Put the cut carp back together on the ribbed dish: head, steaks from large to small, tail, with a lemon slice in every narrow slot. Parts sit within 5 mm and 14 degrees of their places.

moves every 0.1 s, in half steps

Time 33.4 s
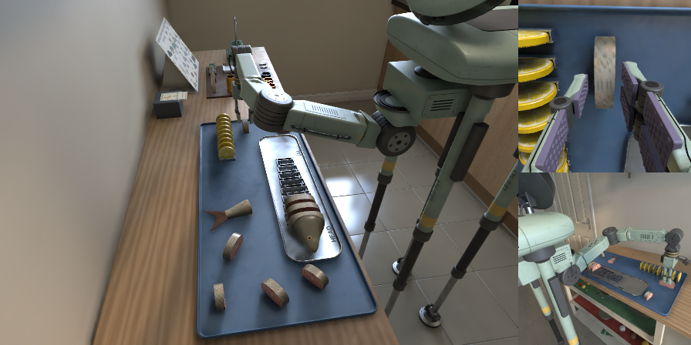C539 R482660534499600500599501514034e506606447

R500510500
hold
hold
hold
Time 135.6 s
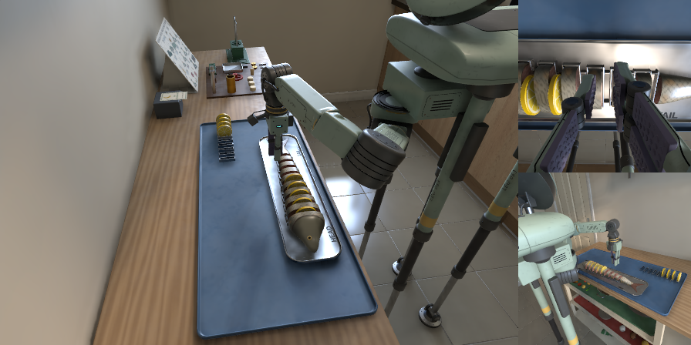C539 R508649459500600499487501599018e554598378

R414500604502500501500
R415502607
R415502603e403502593
R413500606e399528598
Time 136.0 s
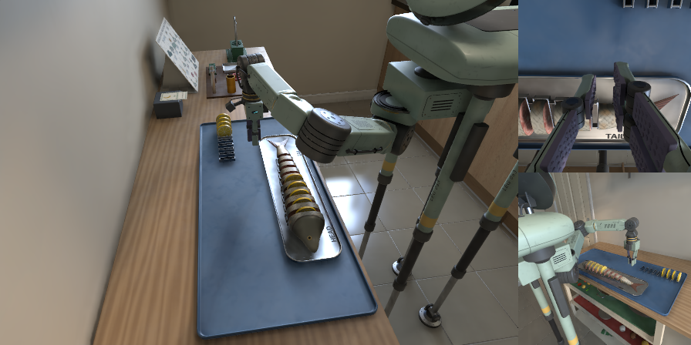C539 R491649481501600500487501599018e532596397

R412502603e411528602
R415502603e427516606
R414502604
R415504603
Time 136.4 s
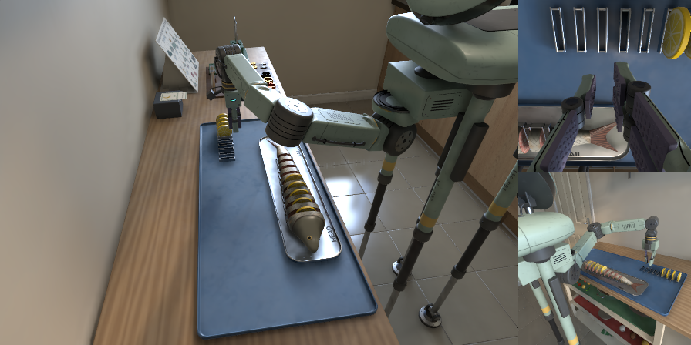C539 R473649502501600500487500599018e515600419

R418504598
R428502585
R449500560
R467502538
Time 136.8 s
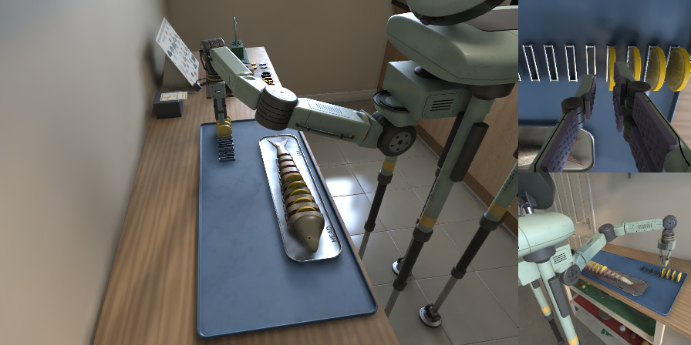C539 R461649517501600500487500599018e509601441

R483502516
hold
hold
hold
